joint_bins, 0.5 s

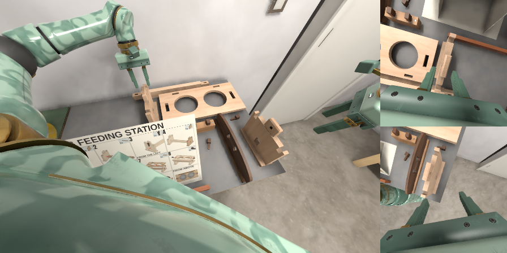R joints 80 54 -63 103 -126 110 -60, 495 -242 261, 10 26 -96, 95 -32 1, 74. L joints 88 69 -82 91 -119 119 -155, 437 405 217, -19 -18 -97, -67 74 -1, 38. Torso joints 352. Base. Camera 123 30 574, 48 23 -84, 43 -90 0

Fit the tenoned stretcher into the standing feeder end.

128 128 128 128 128 128 128 171 121 118 146 104 134 110 190 88 128 128 128 128
